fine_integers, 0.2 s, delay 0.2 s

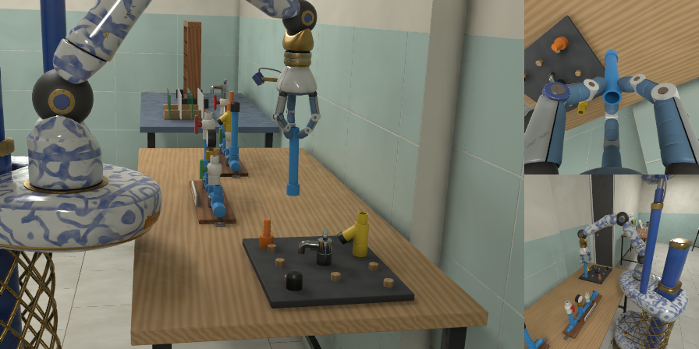R 436 320 1000, 0 1 -100, 53 85 1, 15, tips 0 -15 144, 13 9 145, -13 8 144. Base. Camera 788 -1055 1259, -29 93 -25, 95 30 3
43641,31986,100005,-8709,-30120,-187,1490,0,-1507,14438,1347,852,14454,-1327,769,14399,0,0,0

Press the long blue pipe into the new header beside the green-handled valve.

34097,34288,102943,-8690,-30045,-114,1488,0,787,12955,-1751,-1041,11856,1669,-929,12001,5,-2,0
